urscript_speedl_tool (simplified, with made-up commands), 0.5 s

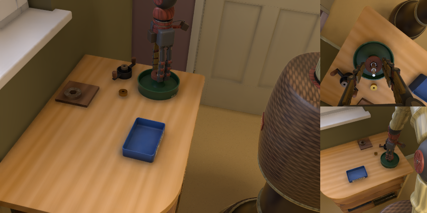R 44 685 1052, 1 100 0, 42 -1 -91, 56. Base. Camera 1479, 4 63 78, 100 -7 0

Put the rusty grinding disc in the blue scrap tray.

speedl(in_tool([-0.001, 0.003, -0.122, 0.00, 0.00, 0.00]), a=5)
rq_move(161)
set_base([0.000, 0.000, 0.000])
